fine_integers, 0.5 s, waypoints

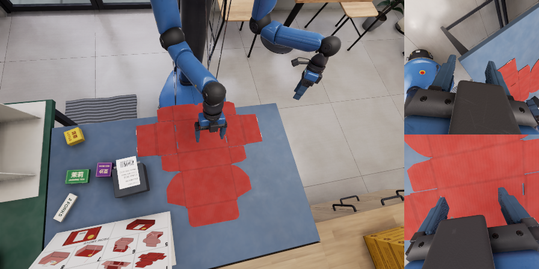R 606 -73 101, 38 -1 -92, -2 -100 0, 94. L 461 389 113, 37 -15 -92, 71 -59 39, 57. Base. Camera 821 -233 843, -29 17 -94, 19 98 11
60592,-7280,10130,30791,-333,6097,9400,46148,38870,11288,25249,12235,3926,5700,0,0,0

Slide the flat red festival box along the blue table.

62151,-9173,7452,30285,-497,8104,9400,51233,32973,10461,20482,16090,18,5700,-8,5,1
